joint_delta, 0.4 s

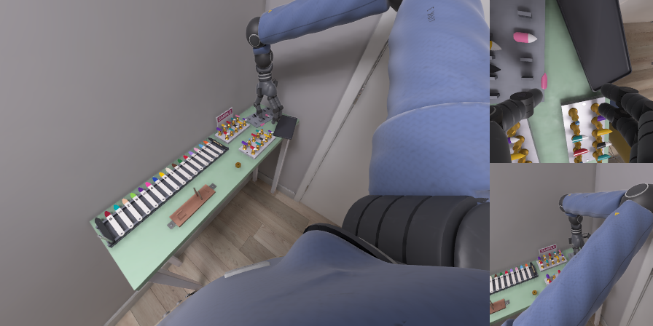R joints 122 44 -135 94 -80 27 -67, 736 -449 76, -23 -6 -97, -93 -30 23, 80, tips 0 -52 177, 15 50 178, -15 51 178. Torso joints 601. Base. Camera 126 -39 572, 58 -27 -77, -42 -91 0

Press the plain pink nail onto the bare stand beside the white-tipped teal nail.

R496480479484493522503499t500500499i500500500 B500500500
